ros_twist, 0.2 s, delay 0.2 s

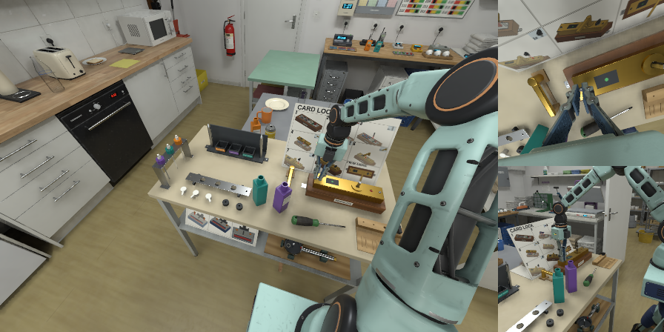R 558 34 91, 0 0 -100, -10 -100 0, 8. Base. Camera -5 159 681, 65 20 -73, 30 -95 0

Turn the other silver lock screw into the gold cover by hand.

twist: {linear: {x: 0.000, y: 0.000, z: 0.000}, angular: {x: 0.00, y: 0.00, z: 0.00}}
gripper: {position: 0.023}
cmd_vel: {linear: {x: 0.000, y: 0.000}, angular: {z: 0.00}}
